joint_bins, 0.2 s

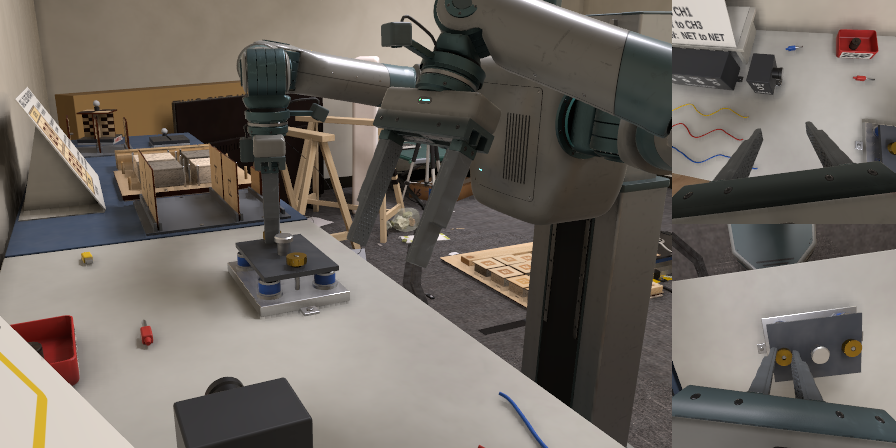R joints 101 14 -92 92 -80 90 -88, 594 16 71, 0 0 -100, 24 97 0, 27. L joints 95 66 -70 123 -102 102 70, 572 399 170, 45 15 -88, 30 -95 0, 80. Torso joints 555. Base. Camera 842 933 371, -35 -89 -29, -93 37 -1

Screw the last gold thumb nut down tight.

131 128 124 128 130 125 212 42 128 128 128 128 128 128 128 159 128 128 128 128
